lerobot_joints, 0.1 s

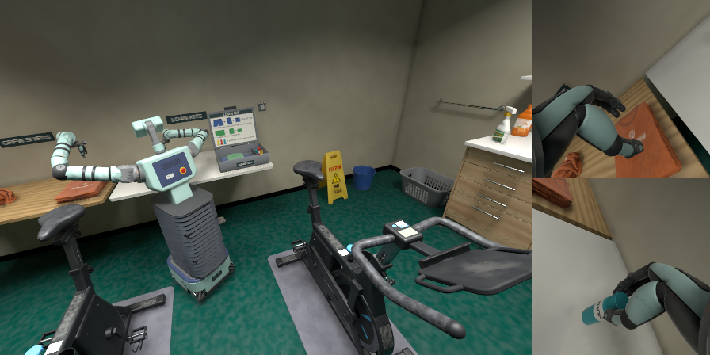R joints 85 82 -51 125 93 -90 89, 531 -218 201, 12 1 -99, 99 9 12, 23, tips 13 20 104, 18 55 105, 4 56 105. L joints 100 90 -52 94 126 -83 32, 571 312 353, 16 -8 -98, -89 41 -18, 50, tips 13 -8 104, 18 -71 105, 3 -70 105. Torso joints 160. Base. Camera -1384 619 822, 59 -67 -46, -77 -63 -8
{"right_j1.pos": 84.7, "right_j2.pos": 82.3, "right_j3.pos": -51.0, "right_j4.pos": 125.4, "right_j5.pos": 92.6, "right_j6.pos": -89.8, "right_j7.pos": 88.5, "right_grip.pos": 28, "right_thumb_x.pos": 13.2, "right_thumb_y.pos": 20.2, "right_thumb_z.pos": 104.2, "right_index_x.pos": 18.1, "right_index_y.pos": 55.0, "right_index_z.pos": 105.0, "right_middle_x.pos": 3.5, "right_middle_y.pos": 56.2, "right_middle_z.pos": 104.8, "left_j1.pos": 100.4, "left_j2.pos": 90.4, "left_j3.pos": -52.3, "left_j4.pos": 93.5, "left_j5.pos": 126.0, "left_j6.pos": -83.1, "left_j7.pos": 31.9, "left_grip.pos": 62, "left_thumb_x.pos": 12.7, "left_thumb_y.pos": -8.1, "left_thumb_z.pos": 104.3, "left_index_x.pos": 17.8, "left_index_y.pos": -70.8, "left_index_z.pos": 105.4, "left_middle_x.pos": 3.4, "left_middle_y.pos": -70.5, "left_middle_z.pos": 105.4, "t1.pos": 160.4, "forward.pos": 0.0, "left.pos": 0.0, "turn_left.pos": 0.0}

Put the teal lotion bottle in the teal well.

{"right_j1.pos": 84.7, "right_j2.pos": 82.5, "right_j3.pos": -50.9, "right_j4.pos": 125.5, "right_j5.pos": 92.7, "right_j6.pos": -89.7, "right_j7.pos": 88.5, "right_grip.pos": 9, "right_thumb_x.pos": 14.0, "right_thumb_y.pos": 32.5, "right_thumb_z.pos": 101.2, "right_index_x.pos": 17.5, "right_index_y.pos": 47.8, "right_index_z.pos": 103.0, "right_middle_x.pos": 3.8, "right_middle_y.pos": 51.4, "right_middle_z.pos": 102.9, "left_j1.pos": 100.4, "left_j2.pos": 90.4, "left_j3.pos": -52.3, "left_j4.pos": 93.6, "left_j5.pos": 126.0, "left_j6.pos": -83.1, "left_j7.pos": 32.0, "left_grip.pos": 62, "left_thumb_x.pos": 12.5, "left_thumb_y.pos": -8.0, "left_thumb_z.pos": 104.3, "left_index_x.pos": 17.8, "left_index_y.pos": -70.8, "left_index_z.pos": 105.5, "left_middle_x.pos": 3.4, "left_middle_y.pos": -70.4, "left_middle_z.pos": 105.4, "t1.pos": 160.4, "forward.pos": -0.4, "left.pos": -0.6, "turn_left.pos": -0.1}
